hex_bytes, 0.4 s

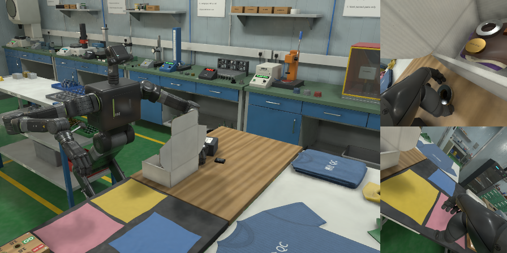R -463 683 1214, 7 100 -6, 79 -9 -61, 58, tips 15 10 124, 21 83 126, 4 83 125, -13 84 121, -27 86 109. L 48 824 1592, 0 100 0, -47 0 88, 64, tips 15 -7 124, 23 -85 125, 6 -86 125, -10 -40 66, -22 -40 59. Base. Camera 1659, 0 36 93, 100 -1 0

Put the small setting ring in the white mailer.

80080080080080080063D800800800800800800800800800800800800800800800800800800800800800AC28037DF8018008238017FF8167F4800800800800800800800800800
